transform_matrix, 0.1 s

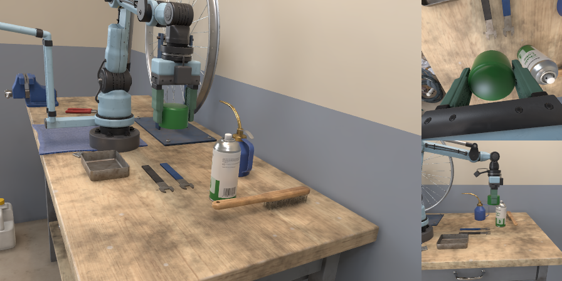R 401 27 195, 0 0 -100, 0 100 0, 65. Camera 1128 -293 391, -83 48 -30, 48 87 7
matrix: -1.000 0.000 -0.002 0.401 0.000 1.000 -0.004 0.027 0.002 -0.004 -1.000 0.195; gripper: 0.065

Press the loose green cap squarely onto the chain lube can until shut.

matrix: -1.000 0.000 0.001 0.424 0.000 1.000 0.001 0.073 -0.001 0.001 -1.000 0.201; gripper: 0.056
